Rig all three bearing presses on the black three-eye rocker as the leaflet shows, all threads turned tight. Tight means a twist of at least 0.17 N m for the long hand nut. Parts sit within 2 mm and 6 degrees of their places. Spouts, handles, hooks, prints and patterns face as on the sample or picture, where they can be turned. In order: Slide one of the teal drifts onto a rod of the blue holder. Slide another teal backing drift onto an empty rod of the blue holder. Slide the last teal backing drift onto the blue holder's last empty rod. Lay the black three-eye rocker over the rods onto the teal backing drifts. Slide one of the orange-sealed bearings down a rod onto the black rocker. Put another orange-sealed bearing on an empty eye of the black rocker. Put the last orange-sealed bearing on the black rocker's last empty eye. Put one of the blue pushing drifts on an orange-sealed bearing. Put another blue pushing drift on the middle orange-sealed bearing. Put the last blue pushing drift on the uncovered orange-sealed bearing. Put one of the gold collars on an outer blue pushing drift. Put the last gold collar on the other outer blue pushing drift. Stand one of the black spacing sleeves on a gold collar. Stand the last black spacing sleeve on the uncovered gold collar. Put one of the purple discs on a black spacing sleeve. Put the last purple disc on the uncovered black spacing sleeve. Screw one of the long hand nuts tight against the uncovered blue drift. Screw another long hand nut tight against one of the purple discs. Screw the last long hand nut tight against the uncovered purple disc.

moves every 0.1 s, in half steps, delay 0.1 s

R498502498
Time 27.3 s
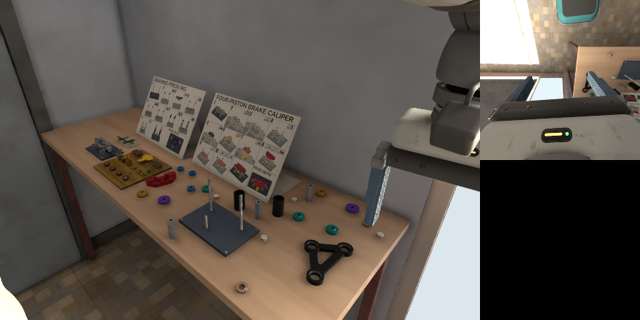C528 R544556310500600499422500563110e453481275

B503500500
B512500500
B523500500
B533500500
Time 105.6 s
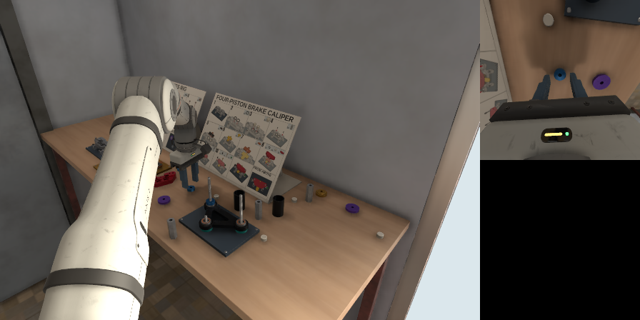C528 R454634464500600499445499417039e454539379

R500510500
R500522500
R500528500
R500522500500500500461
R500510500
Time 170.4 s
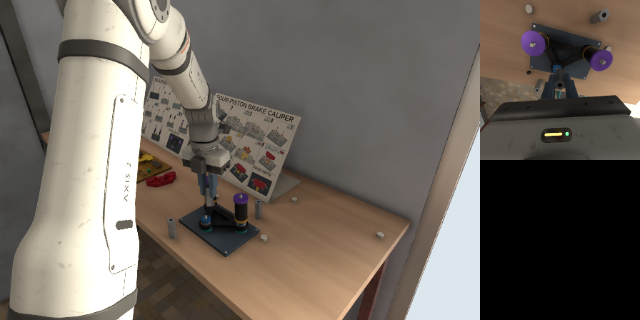C528 R474613415500600499592500461018e463497342

R490522496500486500500
hold
hold
hold
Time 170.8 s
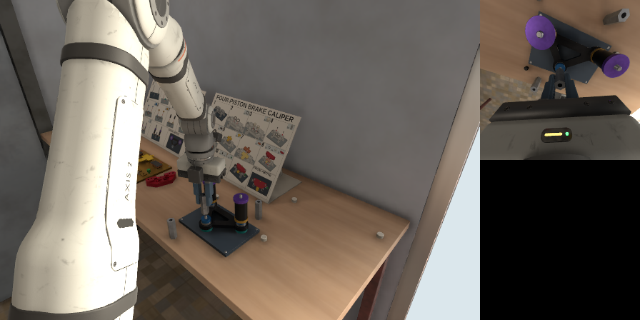C528 R472617414500600499595500469018e463498344

hold
R500508500
R500518500
R500522500
R500516500
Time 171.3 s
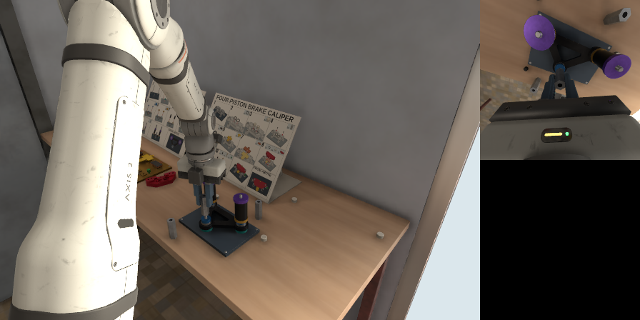C528 R472619414500600499595500469018e463499345

R500508500
hold
hold
hold
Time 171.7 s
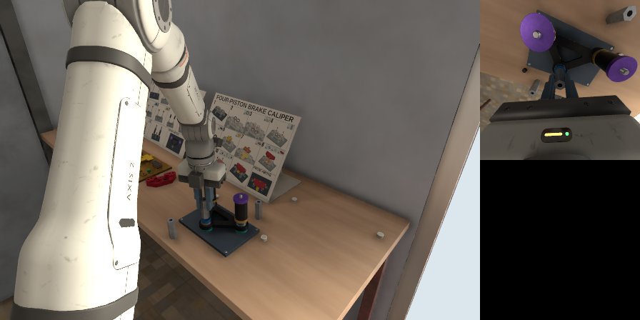C528 R472621414500600499595500469018e463500347

hold
R500502500
R502502500
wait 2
R502502500500546500500
R500502500500594500500
R500502500500618500500
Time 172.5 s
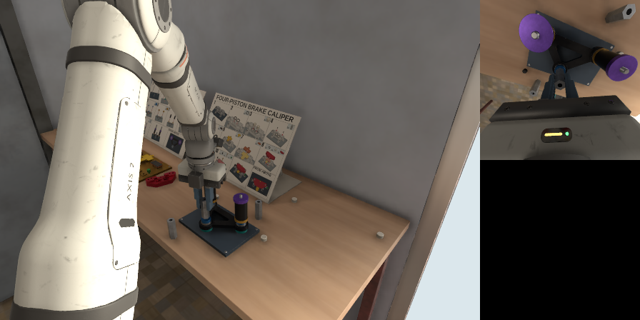C528 R472621414500600499591500459018e463500347

R500502500500620500500
R502502500500620500500
R502502502500620500500
R502502502500622500500
